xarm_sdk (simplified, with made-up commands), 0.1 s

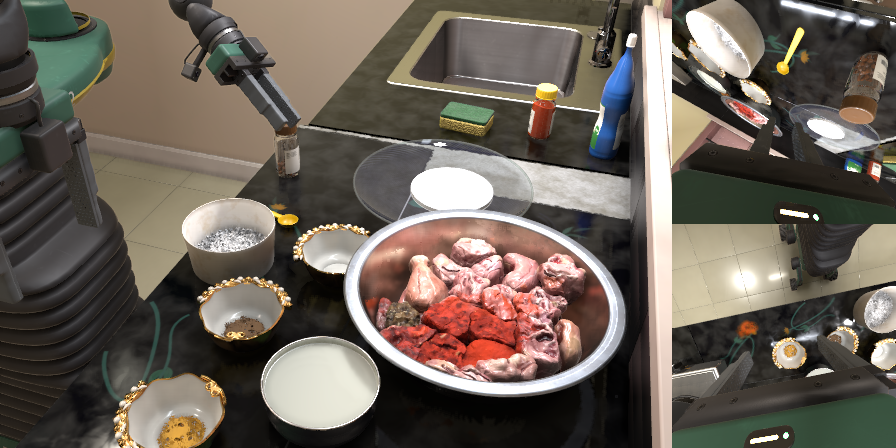R 481 -361 253, 0 0 -100, 0 100 0, 110. L 516 141 152, 75 -33 -57, 19 94 -30, 30. Base. Camera 903 -746 640, -26 77 -59, 95 32 -1
right.set_servo_cartesian([481.4, -360.5, 252.5, -179.8, -0.1, 179.9])
right.set_gripper_position(850)
left.set_servo_cartesian([515.6, 140.8, 152.0, -152.4, 49.7, -169.7])
left.set_gripper_position(232)
base.move(0.0, 0.0, 0.0)

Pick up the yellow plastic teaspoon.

right.set_servo_cartesian([481.5, -360.6, 252.5, -179.8, -0.1, 179.9])
left.set_servo_cartesian([497.4, 122.5, 134.4, -161.8, 52.8, -181.0])
base.move(0.0, -0.1, 0.0)
